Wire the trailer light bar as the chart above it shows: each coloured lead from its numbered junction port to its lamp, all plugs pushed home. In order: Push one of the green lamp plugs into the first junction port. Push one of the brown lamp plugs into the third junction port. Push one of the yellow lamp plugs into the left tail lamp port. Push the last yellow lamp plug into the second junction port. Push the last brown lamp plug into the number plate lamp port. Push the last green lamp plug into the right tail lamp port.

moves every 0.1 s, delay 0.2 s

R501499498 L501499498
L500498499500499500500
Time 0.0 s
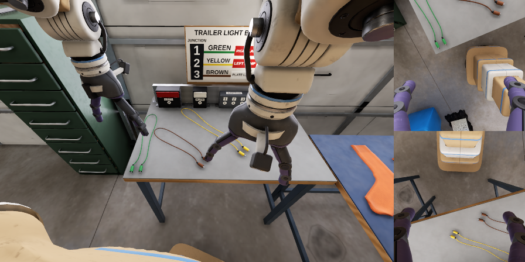C546 R525569288500600500406500535126t500426646i500574647e570489255 L450572323500600500594500465126t500575646i500426647e404492296 E521545

L497498500501497500500
L493498503502492499500
L487498506503486499500e490501494
L481498509504481499500e487501490
L475499511505476498500e483503487
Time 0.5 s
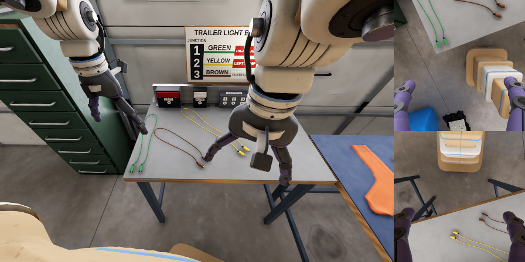C546 R525569288500600500406500535126t500426646i500574647e570489255 L448572324501600501596499472126t500575646i500426647e401493294 E521545

L471501511505470496500e479506485
L466502511505466495500e476508484
L463505510505462494500e474512483
L462510508504458493500e473516482
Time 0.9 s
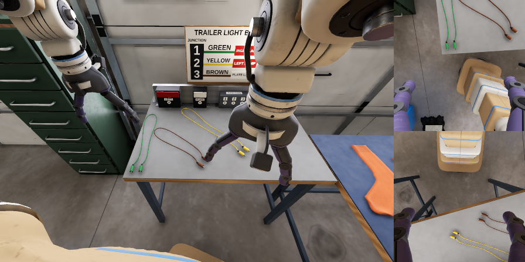C546 R525568288500600500406500535126t500426646i500574647e570489255 L437573330504600508600496509126t500575646i500426647e392495288 E521545

L462515505503456491500e473521482
L465520503501454490500e473526484
L470526500500454489500e475530486
L476533498498454487500e476535487
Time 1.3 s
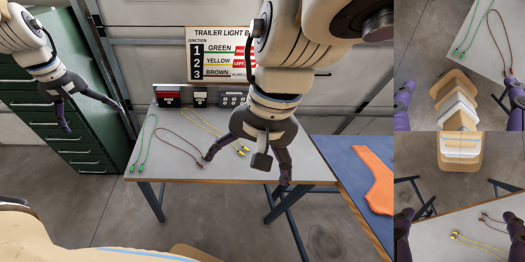C546 R525569288500600500406500535126t500426646i500574647e570490255 L422578334509598516576483563126t500575646i500426647e380504280 E521545

L485537496496455487500e480537492
L495542495494456486500e484542498
L505544495492458487500e489543504
L515544494491461487500e495543509
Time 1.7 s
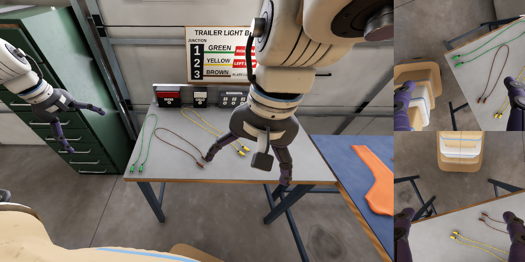C546 R526569288500600500406500535126t500426646i500574647e571489255 L414593333516597519518478596126t500575646i500426647e372520276 E521545

L524543494490464489500e499542515
L531540495490467490500e504540520
L535537495490470492500e508538523
L537531495491473494500e512534525
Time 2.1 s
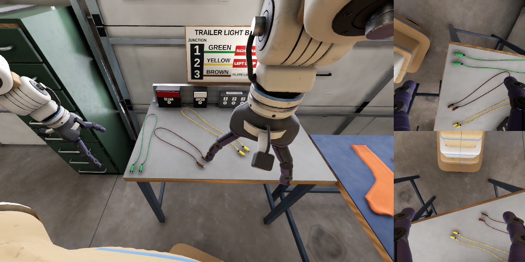C546 R526568288500600500406500535126t500426646i500574647e571489255 L421611332523596517463493593126t500575646i500426647e371537281 E521545

L537525496492475496500e516524527
L534520498494478499500e518515528
L531517499496480500500e521507529
L526514500497482502500e520504527
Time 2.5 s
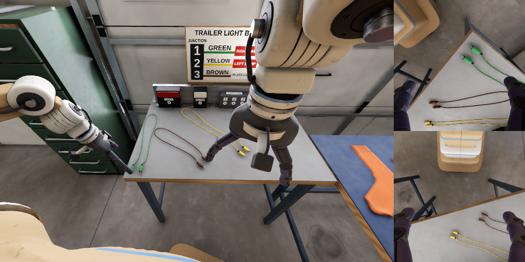C546 R526569288500600500406500535126t500426646i500574647e571490255 L435624331525596514431508572126t500575646i500426647e377547292 E521545

L520510501499484503500e521500525
L515507502500486503500e521498522
L511503503502488503500e517494518
L508502504502489503500e516494516
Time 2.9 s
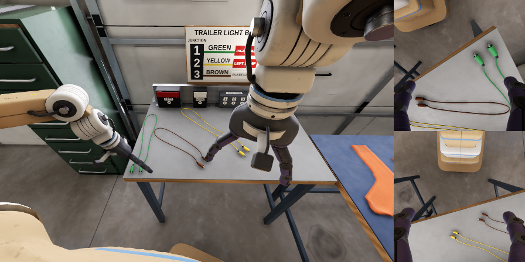C546 R525569288500600500406500535126t500426646i500574647e570489255 L445630332519597516415508553126t500575646i500426647e385548302 E521545

L505500504503491503500e514494513
L503499504503492503500e513495511
L502498503503494502500e510494508
L501498502502496501500
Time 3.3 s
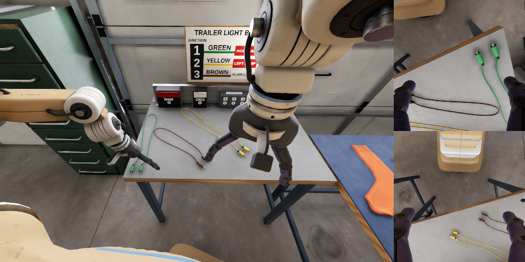C546 R525569288500600500406500535126t500426646i500574647e570489255 L447631334512597522408502540126t500575646i500426647e391545308 E521545

hold
hold
hold
hold
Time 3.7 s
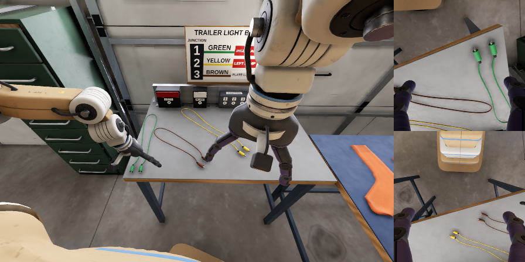C546 R525569288500600500406500535126t500426646i500574647e570489255 L447631335510597524406500535126t500575646i500426647e392544309 E521545

hold
L501497498
hold
L501497498
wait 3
R500501498 L501500499
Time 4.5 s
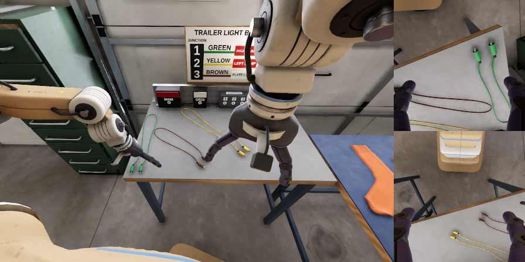C546 R525569288500600500406500535126t500426646i500574647e570489255 L447631335510597524406500535126t500575646i500426647e392544309 E521545

R501505498e500512506 L501505498e500513500
R501512499e501523508 L501512498e499524499
R501519499e501530509 L500519498e499532498
R500524498e501533510 L500523499e499534499
R500527498e501534510 L500526499e500535499
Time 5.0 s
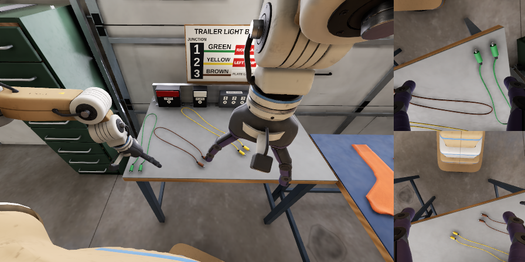C546 R525569288500600500406500535126t500426646i500574647e571493258 L448631335510597524406500535126t500575646i500426647e392548308 E521545

R501526498e500532508 L500525499e500532499
R501524498e500530506 L500523498e500531500
R501520498e499526504 L501519499500500500500e500528500
R501521498e499526503 L501521498e501528500
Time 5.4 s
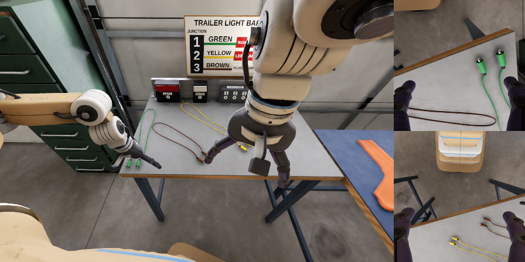C546 R525570288500600500406500535126t500426646i500574647e572497260 L447633335509597524406500535126t500575646i500426647e391552307 E521545

R500522498e499524503 L501521499e501528500
R500521499e499523502 L500520498e500527500
R501520499e499522502 L500520499e500527500
R501520498e499522501 L501520499e500527500
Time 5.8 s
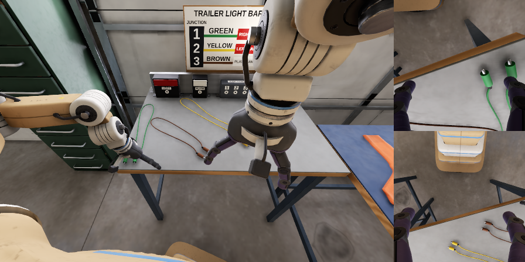C546 R525571287500600500406500535126t500426646i500574647e571498261 L447633334509597524406500535126t500575646i500426647e391554306 E521545

R501522498e500523502 L500524498e500529499
R499521500e500522501 L498530499t500494502e497531496
R498519502e500521501 L497534499t500490505i500504502e493531493
R496499502e499497497 L497501502500500500500t500482509i500505502e500500500
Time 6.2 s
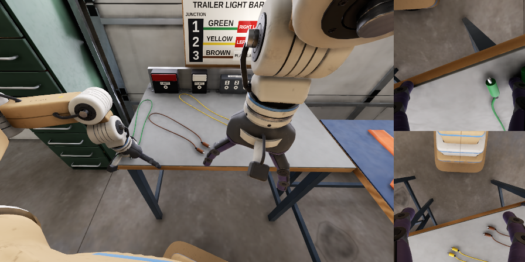C545 R524571287500600500406500535126t500426646i500574647e570498262 L446629335505596528407494536126t500585641i500423645e393556310 E521545

R498504500e501503502 Lt500477511i500507503e498500498
Re502504503 Lt500475511e492502494
Re501502502 Lt500475510i500507503e490504492
Re500500500 Lt500473510e490504492
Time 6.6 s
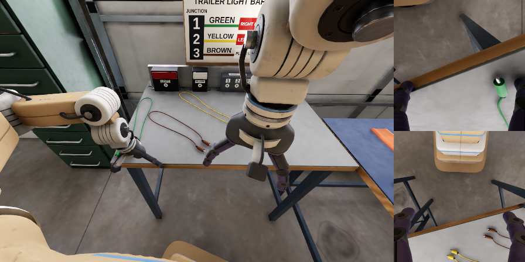C546 R524571287500600500406500535126t500426646i500574647e571497262 L450628334505595530407494537126t500586640i500423645e397554311 E521545

Re500500500 Lt500471510i500508503e490504492
Re500500499 Lt500468510i500509503e491504493
Re500500500 Lt500489505i500503501e490504492
Re500500500 Le490504492
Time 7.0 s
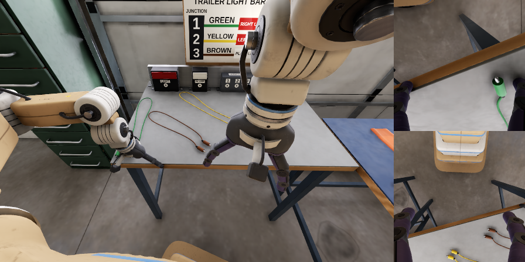C545 R524571287500600500406500535126t500426646i500574647e571497262 L450628334505595530407493537126t500585641i500423645e397554311 E521545

Re500500500 Lt500490505e489505491
Le488505492
Li500502501e489505493
Re500500499 L489503501e490504492
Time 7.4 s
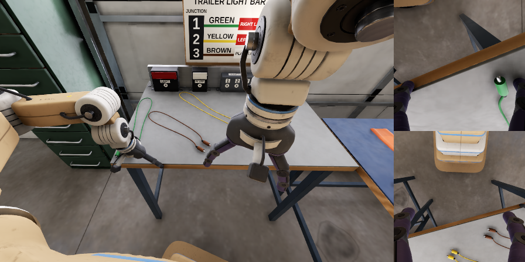C546 R524571287500600500406500535126t500426646i500574647e571497262 L450628334505595530408493538126t500585641i500424646e396554311 E521545

Re500499500 Le490504492
Re500500500 Lt500488506e490504493
Re500500499 Lt500486506i500503501e491504493
Re500499499 Lt500484507e491504493
Re500499500 Lt500481508i500504502e491504493
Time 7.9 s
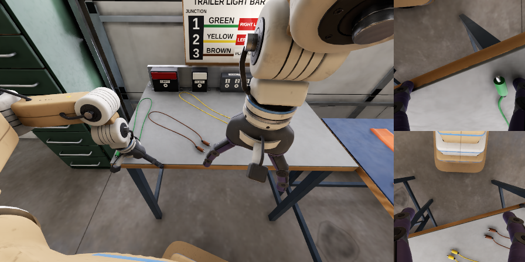C546 R524571287500600500406500535126t500426646i500574647e571497262 L450628334505595530408493538126t500585641i500424646e396554311 E521545

Re500500500 Lt500479509e490504493
Re500500500 Lt500477509i500505502e490504493
Re500500500 Lt500475509i500506502e490504493
Re500500500 Lt500473509e490504493
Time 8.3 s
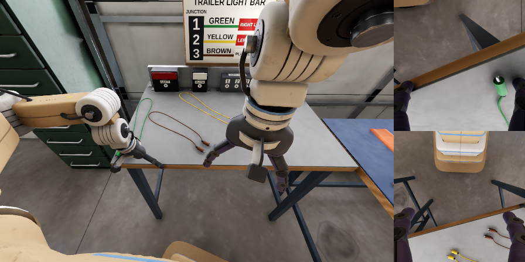C546 R524572287500600500406500535126t500426646i500574647e571497262 L450629334505595530408493538126t500584641i500424646e397554311 E521545

Re500500500 Lt500472510i500507503e490504493
Re500501500 Le490504493
Re500501501 Lt500471510i500508503e489504492
Rt500501500i500499500e500501501 Lt500470511e489504492
R506500498t500512500i500488500 L489502501t500469511i500508503
R513500495501500500500e512496493 L489499501i500509503
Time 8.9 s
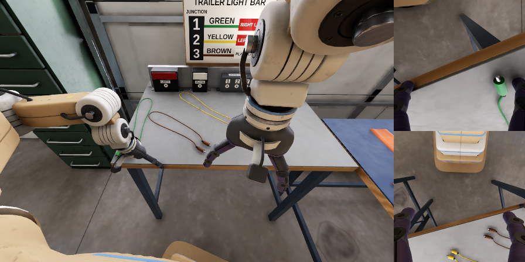C546 R525572287500600500406500535126t500426646i500573647e572497262 L450629334505595530408493538126t500584641i500424646e397554311 E521545

R526501491503500499500t500511499i500489499e525489486 L489494501t500469510
R539503485504500498500t500507499i500490499e536483478 L489488501e487482494
R550504480504500498500t500506500i500489500e544480470 L488482502498499499500i500510503e485477493
R555504476504500498500t500505500i500488500e548485467 L492477502498500497500t500492502i500512504e485478491
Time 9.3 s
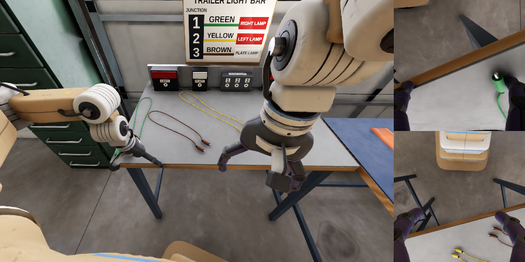C546 R534572283501600504406500535102t500440646i500559647e581493256 L449625334503596529408492538124t500563650i500423645e397549311 E521545

R557504474504500498500t500506500i500488498e551495469 L497473501499505496500t500502495i500515500e486479490
R557504475505500498500t500507500i500488494e550503470 L497472500500511498500t500506494e485480488
R557505476505500498500t500508500i500487489e548507468 L496476501500518499500t500504495i500507498e482483485
R553505478504500498500t500508500i500487486e543509466 L495482502500524498500t500497498i500509499e480489482
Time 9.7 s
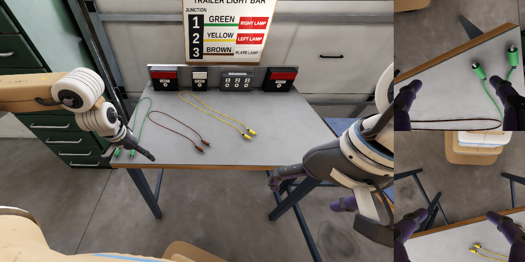C546 R557574274503599511406499535079t500448646i500543644e602490242 L446615335508596528411494546099t500556648i500440648e390540307 E521545

R542504483503500498500t500508497i500489490e531507470 L494489503500528498500t500492499i500511500
R530502488502500498500t500508493i500490494e518502475 L493493504500532498500t500491500i500512500
R517500493t500508490i500491498e507498485 L493494504500533498500t500492500i500512496
Rt500512487i500492499 L493495504500534498500t500494500i500512491
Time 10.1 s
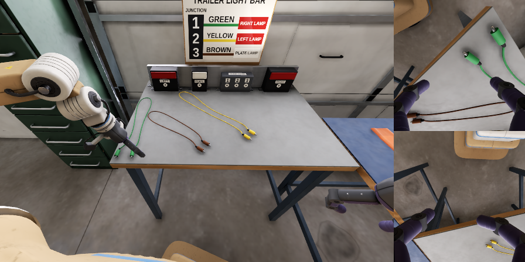C546 R574576268505599516406499535054t500458643i500529631e616492229 L444610336520595522435496576083t500551646i500451647e382537300 E521545

Rt500511491i500495500 L493495504500534498500t500495499i500514485
Rt500508494i500495500 L494495504500534498500t500494495i500511488
Rt500506498 L495495503500534498500t500493491i500510492
Rt500505499i500497500 L495495503500534498500t500491489i500510497
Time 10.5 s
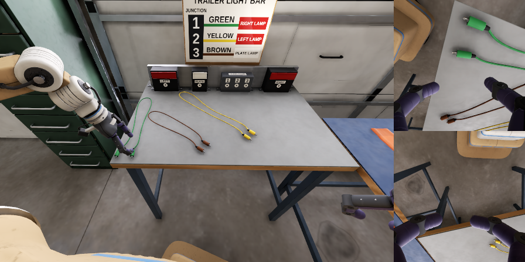C546 R576576267506599516406500535033t500471631i500521631e617492227 L441609338531595509477498597058t500543645i500468633e380538297 E521545

Rt500506500 L495495503499534499500t500489488i500512499e513491515
Rt500504500i500497499 L496495504499534499500t500491492i500505500e517486519
Rt500508497i500489494 L495494504500534499500t500493496i500505500e522480519
Rt500502500i500499500 L495495503499534499500t500495499i500503500e527477521
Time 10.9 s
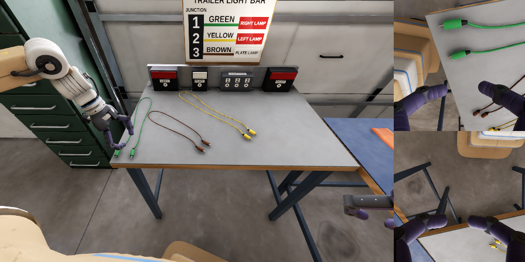C546 R576575267506599516406500535024t500478630i500518630e616491227 L439606339534594492525499597035t500530631i500479631e385534302 E521545

Rt500505498i500493497 L495495503499534499500t500495500e531475521
Rt500500502i500506503 L496494504499534499500t500496500e536478522
L496494504500533500500t500494499i500505498e539482521
L496495503500534500500t500489495i500514492
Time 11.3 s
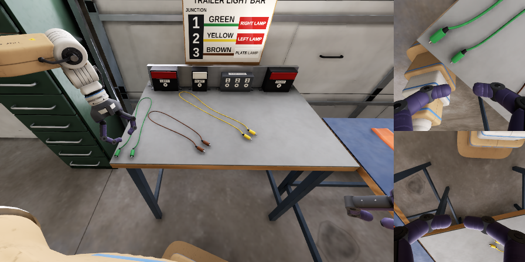C546 R576576267506599516406500535013t500483628i500512628e616492227 L437605341528593475567500574026t500524630i500482631e396525310 E521545

L496497503499533500500t500496500i500499500
L497499502499531500500t500496499i500505498
L499502500499528500500t500502503i500492504
L500506498499525500500
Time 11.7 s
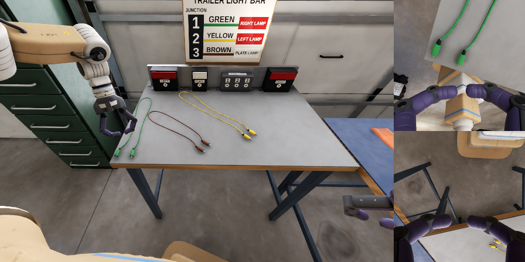C546 R576576267506599516406500535019t500482630i500518630e616491227 L434605342514592464593500536013t500517628i500487628e412521317 E521545

L501507498500520500500
L501504498500513500500
L501502498500507500500
hold
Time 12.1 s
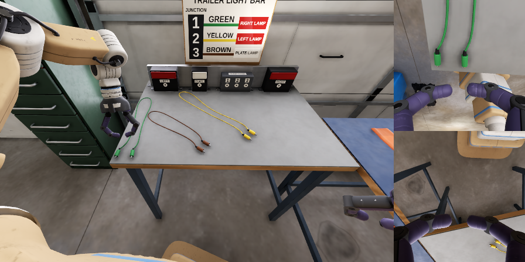C546 R576576267506599516406500535020t500482630i500518630e616491227 L434607342504592460600500508019t500518630i500482630e421521319 E521545

hold
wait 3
R501499498
R501498497
hold
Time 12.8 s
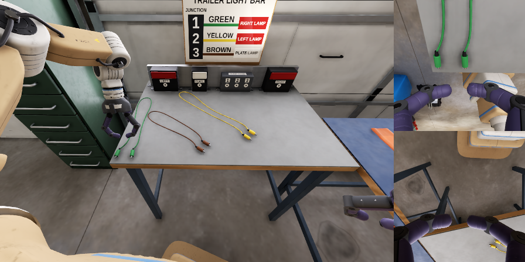C546 R576576267506599516406500535020t500482630i500518630e616492227 L434608342503592460600500506019t500518630i500482630e421521320 E521545

hold
hold
R500500499e501505504 L500500498
R500505499e508523515 L500505498e504505501
R500513499e513543525 L500512498e504512501
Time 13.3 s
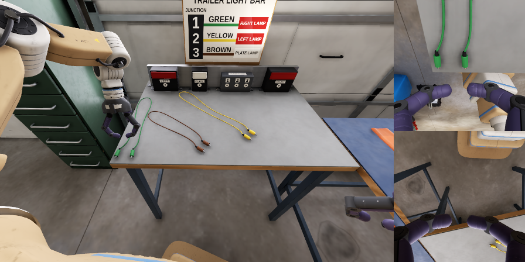C546 R576576266506599516406500535020t500482630i500518630e617492227 L434608342503592460600500506019t500518630i500482630e421521320 E521545

R501518499e511548525 L500516499e503517502
R501516499e505534514 L500515499e502517501
R500507498e501513505 Le502509500
R499501497
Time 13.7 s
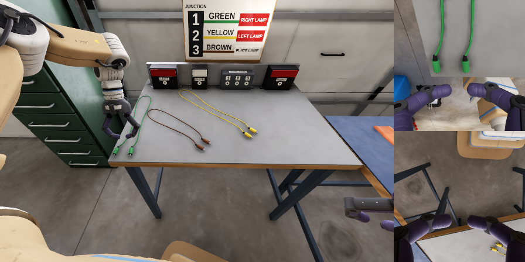C546 R576576266506599516406500535020t500482630i500518630e620502234 L434608342503592460600500506019t500518630i500482630e421521319 E521545

hold
hold
hold
L493505499503503501500
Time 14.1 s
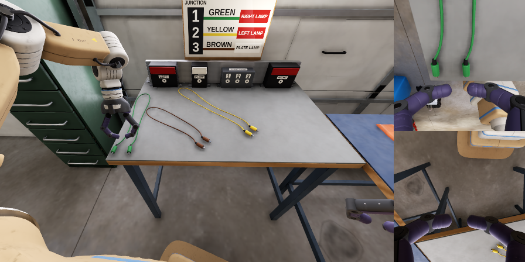C546 R576576266506599516406500535020t500482630i500518630e620501234 L434607342503592460600500506019t500518630i500482630e421520319 E521545

L486510499506504501500
L482512499507505500500
L483512499507505500500
L483513499507505500500
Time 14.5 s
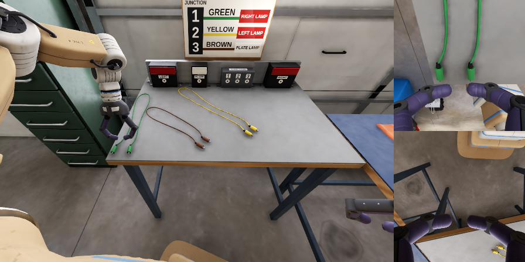C546 R576576266506599516406500535020t500482630i500518630e620501234 L430611342501594465600500503019t500518630i500482630e414521317 E521545

L484512499507504500500e479510494
L490513499505503500500
R500499499 L496514499
L500511499
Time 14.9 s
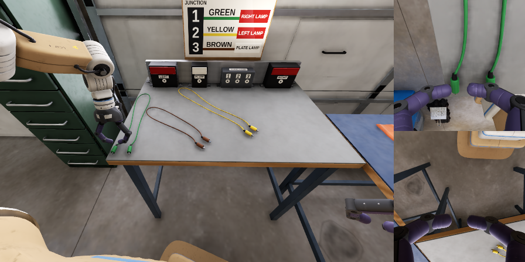C546 R576576266506599516406500535020t500482630i500518630e620501234 L423616342499596473600500496019t500518630i500482630e406524315 E521545

L500509499
L500505499e500508502
L500502498e501509502
Lt500501501i500500501
